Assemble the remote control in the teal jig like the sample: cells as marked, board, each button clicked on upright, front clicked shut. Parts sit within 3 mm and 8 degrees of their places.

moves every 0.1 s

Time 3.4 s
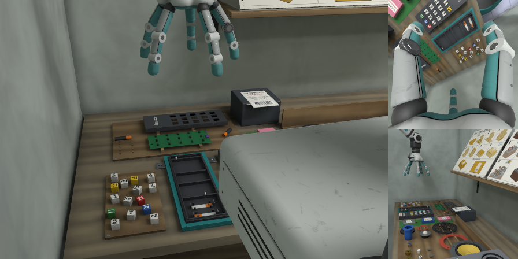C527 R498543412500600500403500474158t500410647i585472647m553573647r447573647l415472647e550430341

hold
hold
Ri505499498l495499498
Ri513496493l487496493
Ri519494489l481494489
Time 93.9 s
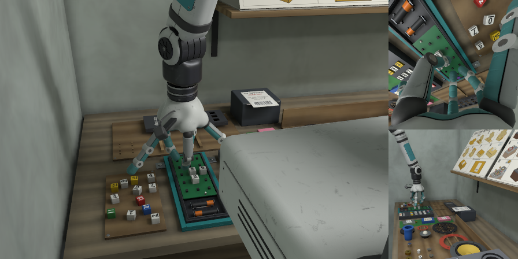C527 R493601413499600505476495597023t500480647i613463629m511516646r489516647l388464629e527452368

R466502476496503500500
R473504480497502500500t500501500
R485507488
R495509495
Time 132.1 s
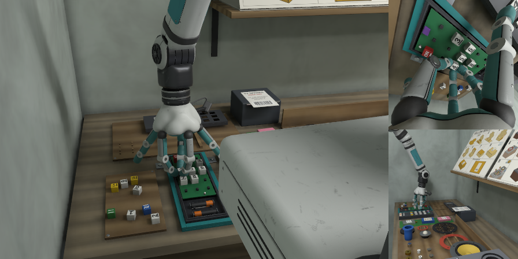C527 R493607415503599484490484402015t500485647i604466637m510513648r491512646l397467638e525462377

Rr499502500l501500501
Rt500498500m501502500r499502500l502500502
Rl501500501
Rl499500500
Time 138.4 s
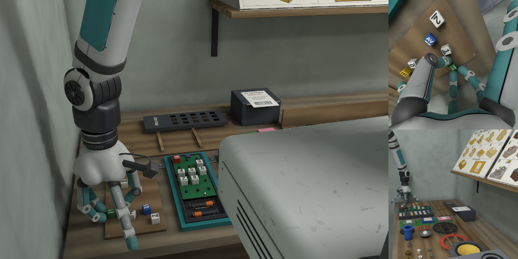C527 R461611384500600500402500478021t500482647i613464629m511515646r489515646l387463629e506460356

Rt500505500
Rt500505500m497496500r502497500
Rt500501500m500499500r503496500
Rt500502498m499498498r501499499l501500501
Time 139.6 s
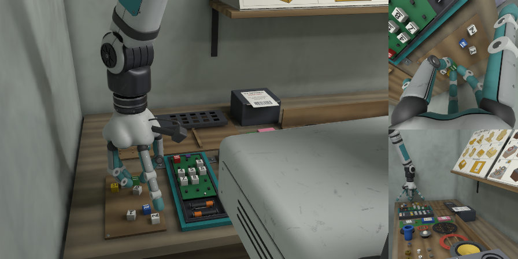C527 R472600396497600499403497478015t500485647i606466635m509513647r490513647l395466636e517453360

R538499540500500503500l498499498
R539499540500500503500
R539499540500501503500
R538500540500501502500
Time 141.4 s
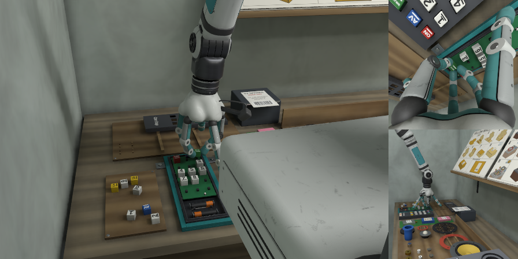C527 R503605431490599498403490478015t500485647i604467637m509513647r490513647l396466637e535459381

R502503498501500501500
R501503499
R501502499
R501502499
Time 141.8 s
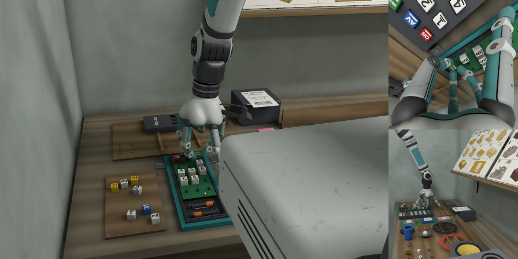C527 R503607431489599499403489478015t500485647i604467637m509513647r490513647l396466637e535460381

hold
Rt500502499r502497498
hold
hold
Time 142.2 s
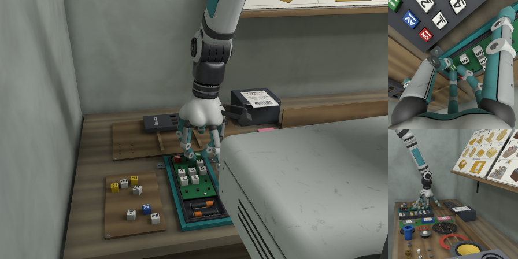C527 R503607431489599499403489478015t500485647i604467637m509513647r491513646l396466637e535460382

hold
Rt500501499i502499498m499499499r501499499l498500499
Rt500501500i501500500m500501500r500500501l499500500
Rt500499500r500501500
Ri501500499m501501500r499501500
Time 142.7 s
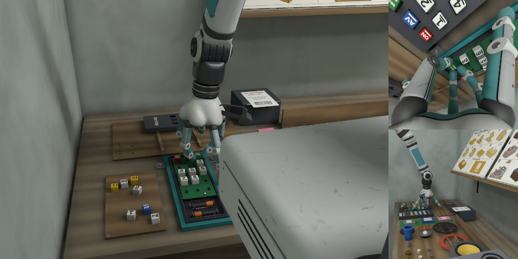C527 R503607431489599499403489478017t500484647i603467637m509514647r490514647l395466636e535460382

Rt500499500
Rt500499500i498500501m501501500r499501500
R501498499t500499500
R501497499t500498500i505498497l495498496
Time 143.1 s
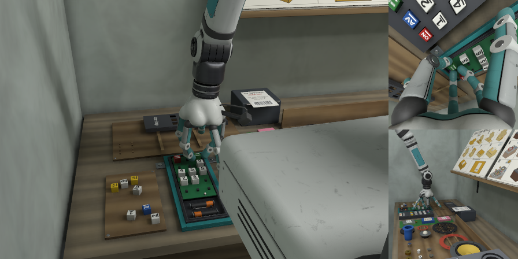C527 R503607431489599499403489478019t500483647i602467638m510514647r489515647l396466637e535460381

R501494499t500499500i508497494
R501491499i509497493l493498494
R501491500i506498495l496499496
Rl496499496
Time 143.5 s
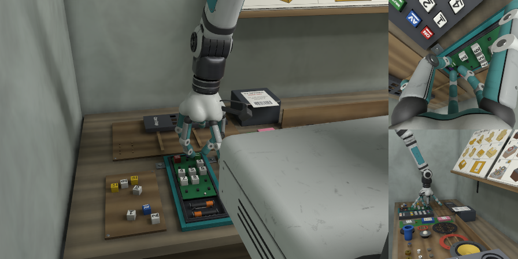C527 R503604431489599499403489478020t500482647i611464631m510515647r489515647l391465633e536458380

Rl496499496
R501499499i501500499l496499496
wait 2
Ri502499498
hold
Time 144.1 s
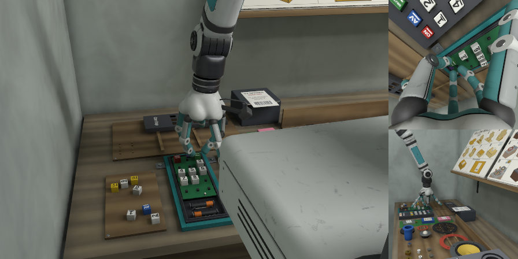C527 R503604431489599499403489478020t500482647i612464630m510515647r489515647l392465633e536458380

Ri502499498
R497499499
R489498497499499498500
R487499497
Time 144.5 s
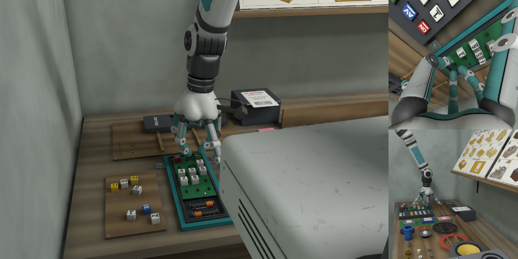C527 R499604430491600498403491478020t500482647i613463629m510515647r489515647l392465633e534458380

R493501498500500499500
R500502499500500500500
R502502499500497500500
R502504499t500499500
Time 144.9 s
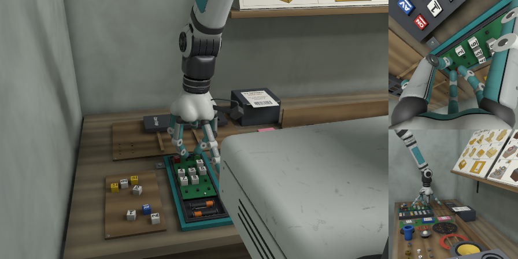C527 R499604430492600498403491476019t500484646i613463629m510515647r489515647l392465633e533459380

R501506499
R501507499t500497501
Rt500496502
Rt500494503
R500504498500499501500t500493504
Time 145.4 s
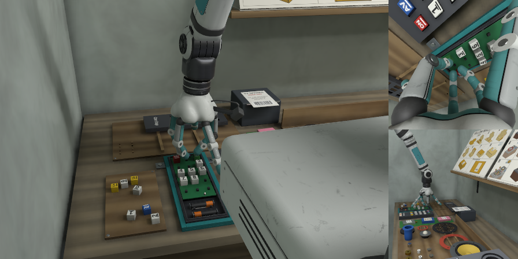C527 R499605430492600498403492475018t500486644i613463629m510515647r489515647l392465633e533460380

hold
Rt500493505
R500502499t500490505m501501500r499501500
R500496499
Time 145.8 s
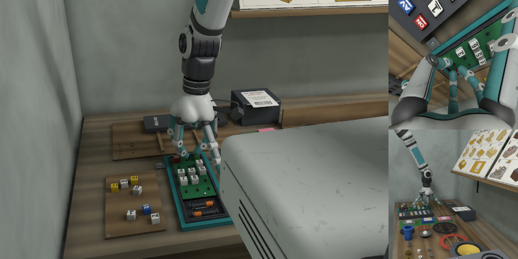C527 R499605430492600498404492475019t500484646i613463629m511515647r489515647l392465633e533459380

R499492497500504501500t500489504
R497490493500510500500
R493490490500520500500t500502499
R489494487500532500500t500506498
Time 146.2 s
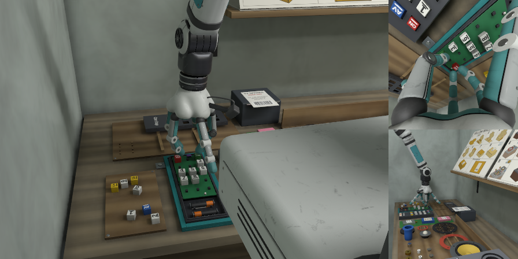C527 R496601428492600499401492491027t500474649i613463629m511516647r488516647l392465633e532456377

R488497486500538499500t500506498
R488498487499539499500
R490498488499540499500
R491499489499540499500t500501499
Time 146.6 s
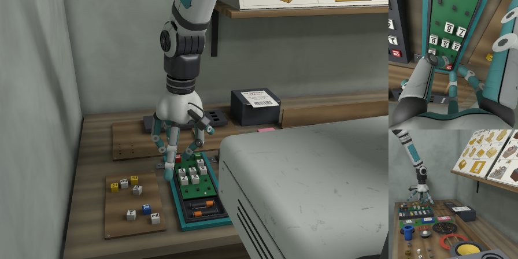C527 R491601422494600503413494549023t500480647i613463629m511516647r488516647l392465633e529455373

R491499490500540500500
R492499490500541500500
R492498490499541500500
R492498491499541500500
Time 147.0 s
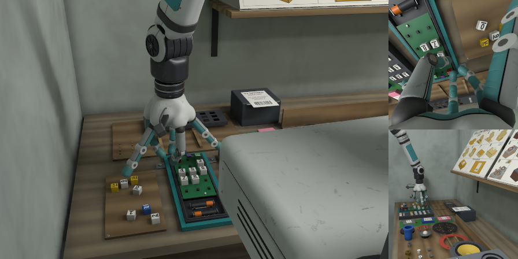C527 R487601419497600505451494587023t500481646i613463629m511516647r488516647l392465633e525454370

R491499491499541500500
R492499490499541500500
R492499491499541500500
R492499491499541500500
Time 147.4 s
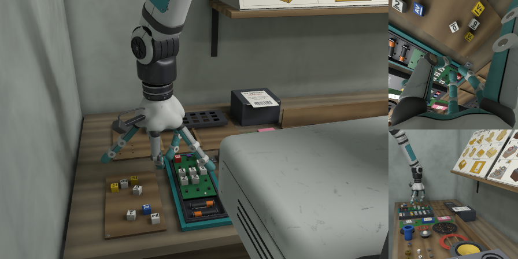C527 R483600414501600504519496598023t500481646i613463629m511516647r488516647l392465633e522455368

R492499490499541501500
R492499490499541501500
R492500490499541501500
R492500490499541501500
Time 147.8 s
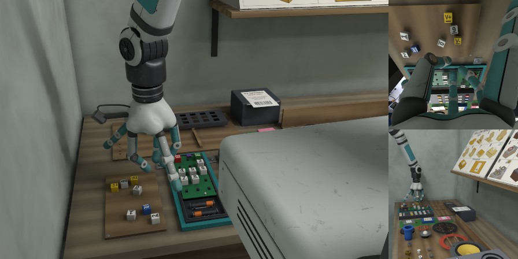C527 R479601410502600502574498568023t500481646i613463629m511516647r488516647l392465633e520455366

R491500489499541501500
R490500488500540501500
R489501487500540501500
R488502486500541501500
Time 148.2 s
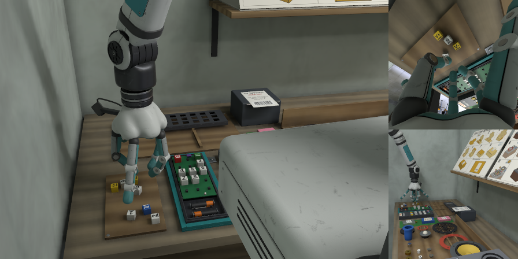C527 R474601405501600500599499512023t500481646i613463629m511516647r488516647l392465633e517456364

R489504488500535501500
R493507492500522501500
R497508496500511501500
R500504498
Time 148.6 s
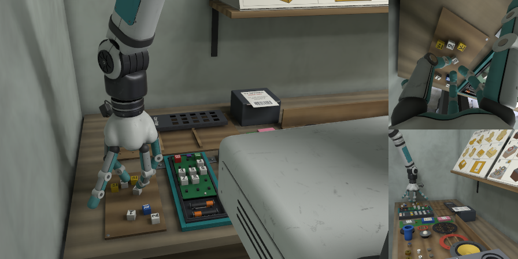C527 R470604401500600500597500475023t500481646i613463629m511516647r488516647l392465633e515458363

R501500499500500500500
R501499499
hold
hold
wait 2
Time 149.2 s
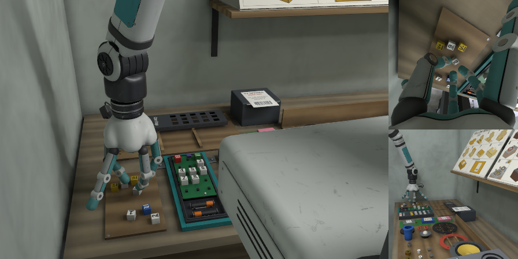C527 R470605401500600500597500475023t500481646i613463629m511516647r488516647l392465633e514458364

R504504501500502500500
R505510503500504500500
R504512502
R502510500
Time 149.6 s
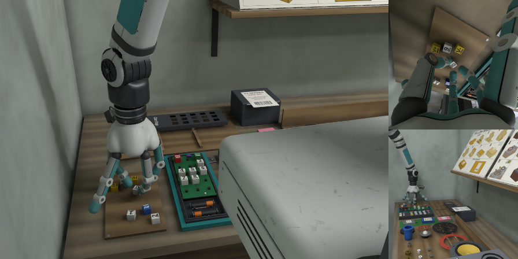C527 R471608402500600500596500471023t500481646i613463629m511516647r488516647l392465633e513460365

R501505499
R501501499
hold
hold
R501499500t500501500m499498500r501499500
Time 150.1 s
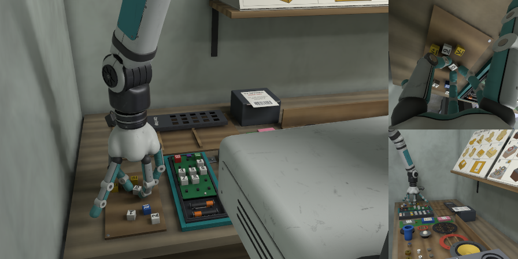C527 R471610402500600500596500471023t500481646i613463629m511516647r488516647l392465633e513462366

Rt500505500m497496500r503496500
Rm497496500
Rt500505500m497495500r503496500
Rt500501500m499499500r501499500
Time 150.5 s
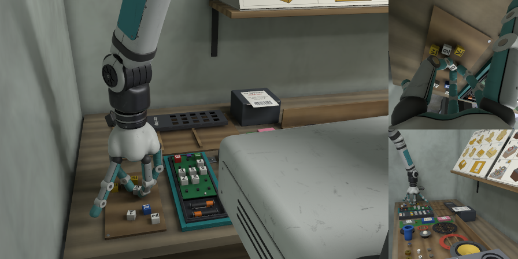C527 R471610402500600500596500471015t500485647i613463629m509512648r491513647l392465633e513462366

Rt500503498i498501501m498497498r502497498l497499497
R501498499i497501503l498499498
R501493499i496501503r501498498l499499499
R502486499i494502505l499500499
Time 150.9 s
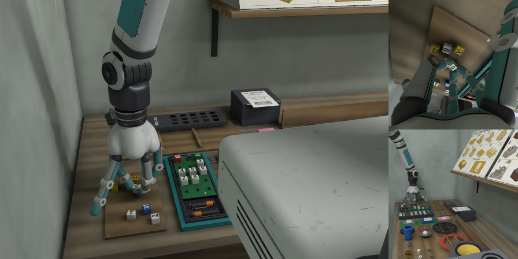C527 R471609402500600500596500471015t500485647i609464632m509512647r491513647l393465634e513461366

R509479499500497500500
R519477498500492500500i496501503m499498499l499500499
R533483498500486500500
R544490497500480500500
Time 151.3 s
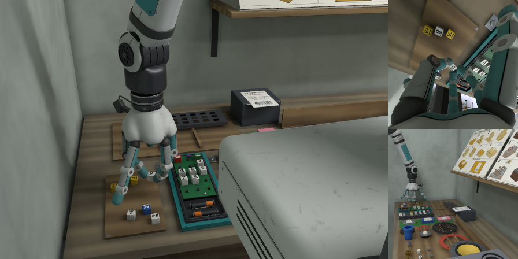C527 R482601402500600500599500487015t500485647i605466636m509512647r491513646l395466636e520453363

R547496496500477500500
R546500496500478500500
R540503497500483500500
R531505497500488500500
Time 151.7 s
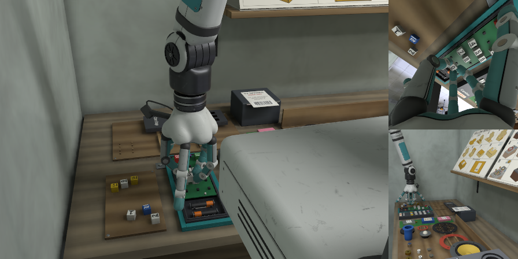C527 R500601401499600500599501517015t500485646i605466636m509512647r491513646l395466636e529448364

R518508498
R508509499500498499500
R503506499
hold
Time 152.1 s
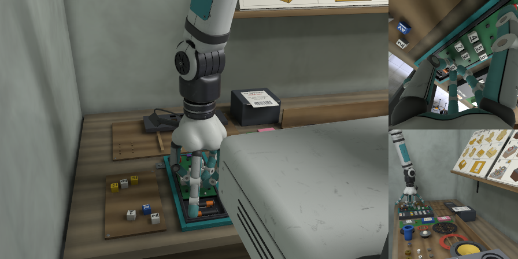C527 R504605400500600500598500520015t500485646i604466636m509512647r491513646l395466636e530449367

hold
hold
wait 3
R501502501504501500500
R500504502507501500500
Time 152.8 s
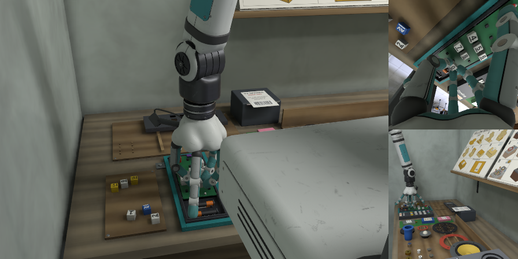C527 R504605401500600502598499520015t500485646i604466636m509512647r491513646l395466636e529449367

R500503500505501500500
R500502499
R501502500
R501502500i499501501r500498500
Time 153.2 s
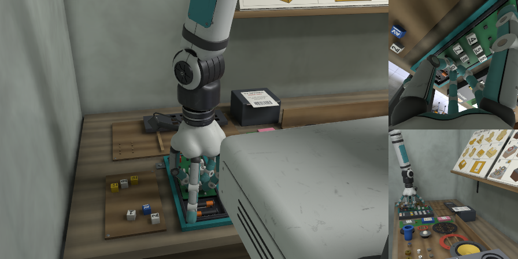C527 R503607401501600506598498519015t500485646i604466636m509512647r491513646l395466636e528450367

hold
hold
hold
hold
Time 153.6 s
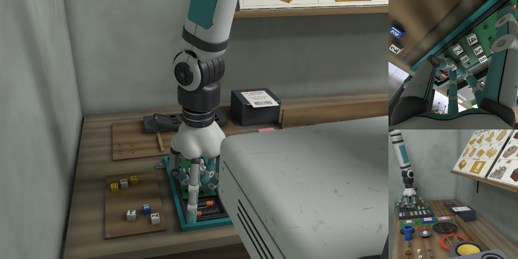C527 R503607401501600506598498519015t500485646i604467637m509512647r490513647l395466636e528450367

hold
Rt500501499m499499499r501499499l499499499
Rt500501500m500499500r501500500l499500500
Rt500499500m501500500r500501500
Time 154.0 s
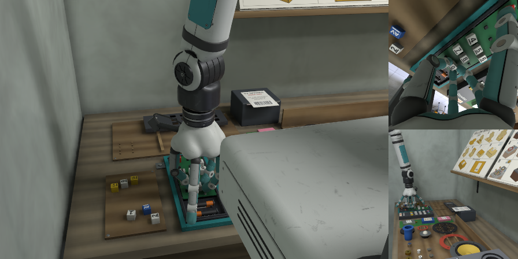C527 R503607401501600506598498519016t500484647i604467637m509513647r490513647l395466637e528450367

Rm501501500r499501500
Rt500499500l500500501
Rt500499500m501502500r498501500l502500502
Rt500499500l501500501
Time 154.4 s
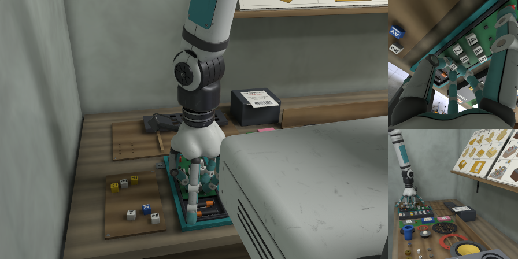C527 R503607401501600506598498519018t500483647i604467637m510514647r489514647l395466636e528450367

Ri503499498r499501500l497499498
Ri504498497r500501500l495498496
R501497500
R501494500
R501491499i503499497l497499497
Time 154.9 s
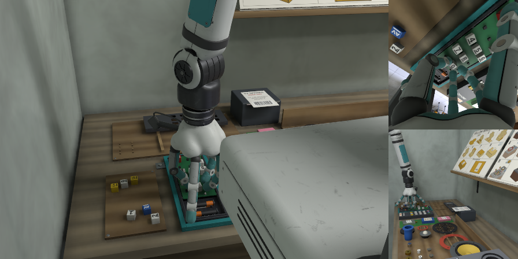C527 R503606401501600506598498519020t500482647i607465634m511515647r489515647l392465633e528450366

R501492499i504499496l497499497
R501495499i504499496l497499497
Ri504499497r501500500l497499497
hold
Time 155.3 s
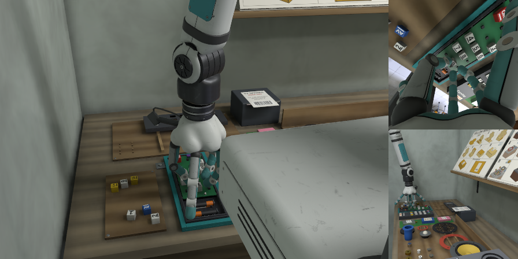C527 R503604401500600506598498519020t500482647i612464630m511515647r489515647l389464630e529448365

hold
hold
R509498501498500496500
R514498503495500492500
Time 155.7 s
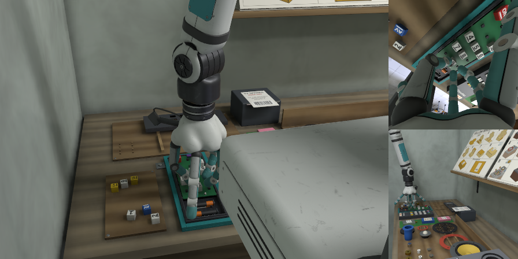C527 R505604401503600505598496519020t500482647i613463629m511515647r490515647l387463629e529448365

R510500503496500494500
R504503500499501498500
R501503498500505500500
R501502497500507500500m500500499
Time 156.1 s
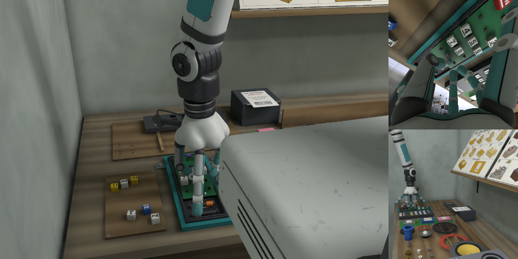C527 R507604402508600501598492516019t500484646i613463629m511515647r490515647l387463629e529450367

R502504498500505500500t500498501
R502507499t500497501
Rt500496502
Rt500494503
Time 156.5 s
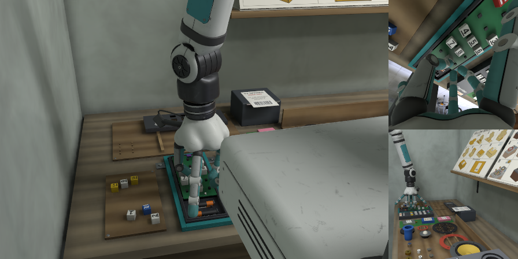C527 R507605402508600501599492512017t500486644i613463629m510515646r490515647l387463629e528450367

Rt500493504
Rt500492505
Rt500490505m501501501r499501500
R503499498t500489505m501501500
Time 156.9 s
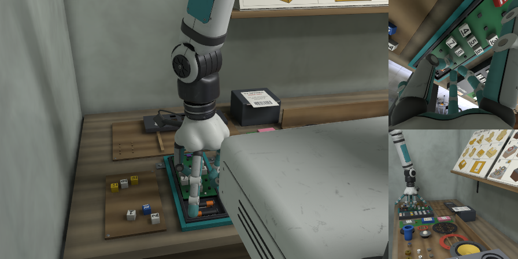C527 R507605402508600501599492511019t500485645i613463629m511515647r489515647l387463629e529450367

R502493498t500488505
R497491497501495499500t500490504
R492490495501487500500t500498500
R486492491500476501500t500505498
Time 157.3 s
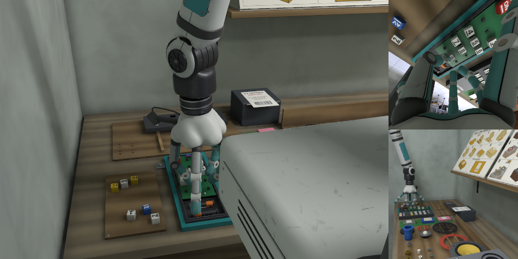C527 R504601400508600503596492525027t500475649i613463629m511516646r489516647l387463629e529448364

R482495490499466501500t500506497
R482498490499461501500
R484499491499460501500t500502499
R487499492499460501500
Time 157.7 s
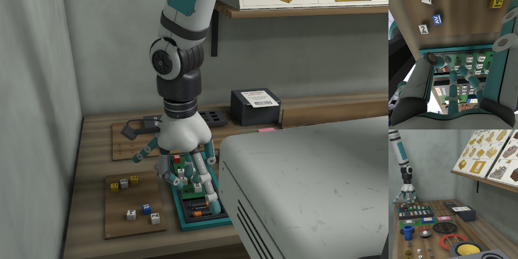C527 R496601396505600505565493575023t500480646i613463629m511516646r489516647l387463629e526447361

R487498492499460501500
R487499492499460501500
R487499493499460501500
R488499493499460500500
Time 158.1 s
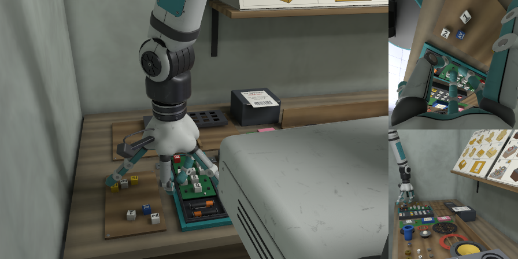C527 R491601393501600505517495598023t500480646i613463629m511516646r489516647l387463629e524447359

R488499493499460500500
R488500493498460500500
R488500493498460500500
R487499493499460500500
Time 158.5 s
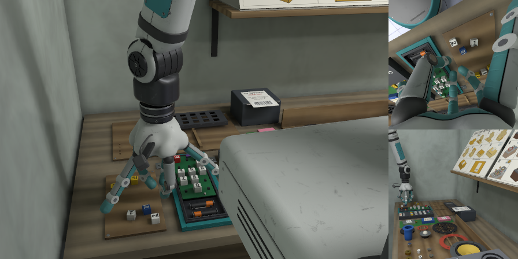C527 R484601390499600502450497587023t500480646i613463629m511516646r489516647l387463629e522448357

R486499492499460500500
R486500492499460499500
R485500491499460499500
R482502490500461499500
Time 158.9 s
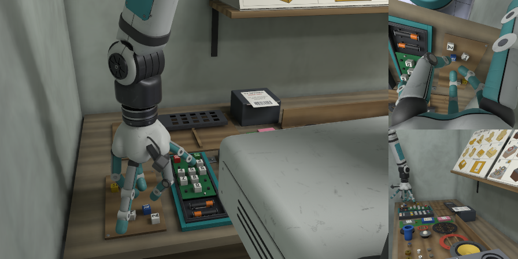C527 R477601386499600501409499542023t500480646i613463629m511516646r489516647l387463629e518449356

R482504490500463499500
R487507493500474500500
R494509496500487500500
R499506499
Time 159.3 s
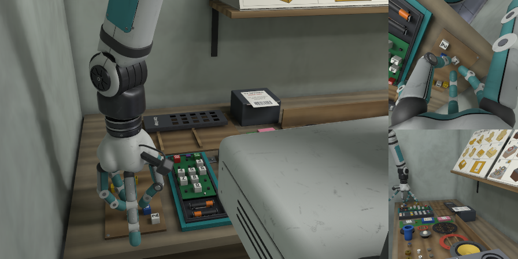C527 R472605384500600501400500510023t500480646i613463629m511516646r489516647l387463629e513453355

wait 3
R501499499
hold
hold
R499504497499497500500
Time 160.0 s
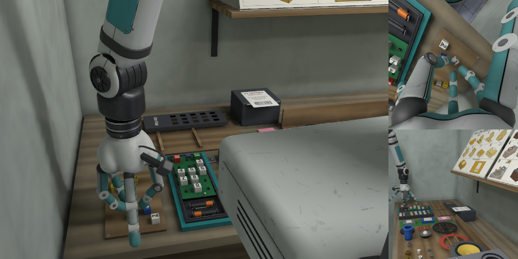C527 R472605384500600501401500510023t500480646i613463629m511516646r489516647l387463629e513453355

R498510496499494500500
R498512497
R500510498
R501505499
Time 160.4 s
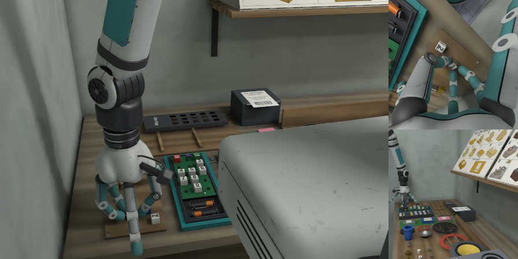C527 R471610382501600500400501505023t500480646i613463629m511516646r489516647l387463629e510457356

hold
hold
Rt500501500m499499500r501498499
Rt500505500m497497500r503495499
Rr503495500
